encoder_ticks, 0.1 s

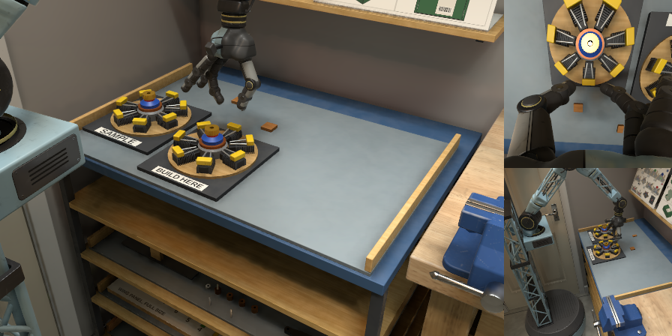R joints 23 38 14 106 -16 46 -83, 646 -148 143, -16 -2 -99, 13 99 -4, 44, tips 0 -34 176, 30 121 160, 0 32 178, -30 120 161. Torso joints 659. Camera -413 -760 718, 75 39 -54, 46 -89 0
2314,2483,2203,3259,1871,2571,1106,44,0,-34,176,30,121,160,0,32,178,-30,120,161,659

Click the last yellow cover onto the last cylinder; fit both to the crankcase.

2352,2402,2226,3333,1890,2508,1083,44,0,-34,176,30,124,158,0,32,178,-30,125,157,659
